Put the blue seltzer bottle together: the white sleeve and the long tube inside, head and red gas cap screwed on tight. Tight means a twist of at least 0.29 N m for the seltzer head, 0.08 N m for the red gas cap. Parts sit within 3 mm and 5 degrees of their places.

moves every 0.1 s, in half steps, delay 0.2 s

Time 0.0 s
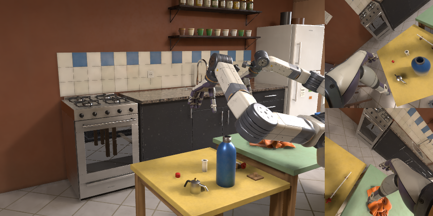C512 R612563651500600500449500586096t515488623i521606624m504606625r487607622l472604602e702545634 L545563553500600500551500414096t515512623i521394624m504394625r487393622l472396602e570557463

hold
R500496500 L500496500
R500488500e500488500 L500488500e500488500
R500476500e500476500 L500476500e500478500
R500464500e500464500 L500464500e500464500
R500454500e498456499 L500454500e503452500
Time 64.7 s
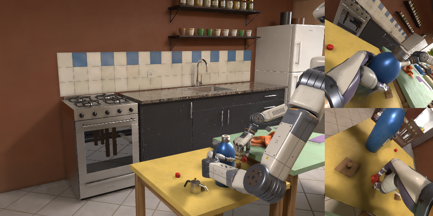C512 R606644615500600500413500451007t515531624i516561626m507544566r490540559l479540553e702567634 L573627575582521554555500416085t515502624i521401625m504402625r488403621l472406607e576602455

R491394492484502491500m500501498r500501499l500501499
R484392488475502486500 Li501506501r500504500l499501501
R479398484468504482500e464472514
R476406482465504480500r499501499e458476511
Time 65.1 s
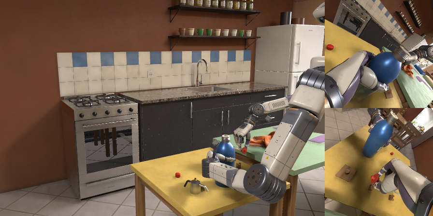C512 R605626614503600493412500452007t515531624i516561626m507545564r490541557l479541552e702561637 L573627575582521554555500416085t515502624i521401625m504402625r488403621l472406607e576602455

R475410481463504478500e455482509
R475410481462504480500e455486506
R477412480462506480500
R477412480462506480500
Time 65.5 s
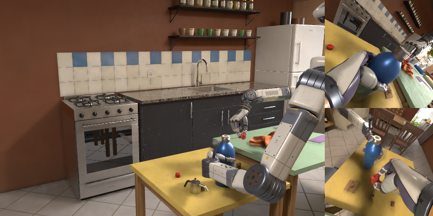C512 R600606609516594469411500455007t515531624i516561626m507545563r490542556l478541551e693557639 L573627575582521554555500416085t515502624i521401625m504402625r488403621l471406607e576603455

R477414480463504481500
R476412482462504483500
R477414480462506483500
R477414480460506481500e464488498
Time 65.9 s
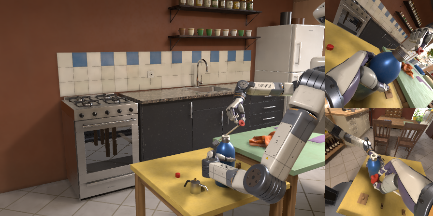C512 R596588604525580445409500458007t515531624i516561626m507545563r490542556l478541551e685555639 L573627575582521554555500416085t515502624i521401625m504402625r488403621l471406607e576602455

R480416480462504483500e467488498
R479414479461504484500t502512497r500501499e467488498
R479414479461506484500e471496496
R479414479461506484500e473500495
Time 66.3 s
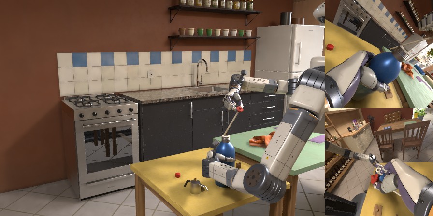C512 R592570600531559426408500461007t515531624i516561626m507545563r490542556l478541551e678553639 L573627575582521554555500416085t515502624i521401625m504402625r488403621l471406607e576602455

R479414479461504484500e474502493 Lm499507500r500505501l501502501
R474418472461504484500e469512489
R468426464462504486500e462532480
R454452444466504487500e452548469
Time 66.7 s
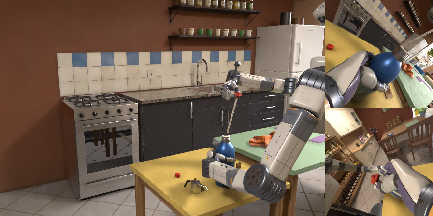C512 R588552595534534412407500464007t516531625i516561626m507545563r490543556l478541551e673553638 L573627575582521554555500416085t515502624i521401625m504402625r488403621l472406607e576602455

R440478426472504489500
R440498426480502493500
R451504441488502495500
R474506469
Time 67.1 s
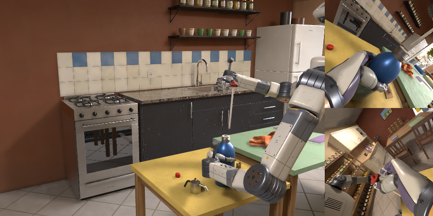C512 R578542583533511406406500466007t516531625i516561626m507545563r490543556l478541551e662561631 L573627575582521554555501416085t515502624i521401625m504402625r487403622l472406607e576602455

R491504489
hold
hold
hold
